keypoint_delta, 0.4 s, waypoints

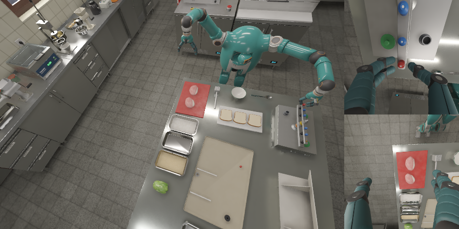R 31 813 1006, 0 100 0, 95 0 -30, 126, tips 0 -75 146, 12 74 147, -12 74 147. L 925 1078 596, 9 100 2, -94 8 33, 26, tips 0 22 146, 12 -21 147, -12 -21 147. Base. Camera 1257, -10 88 46, 99 12 0

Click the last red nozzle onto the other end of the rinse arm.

R500500500500500500500500500 L500462500496500501504499499t500500500i500500500m500499500 B500500500
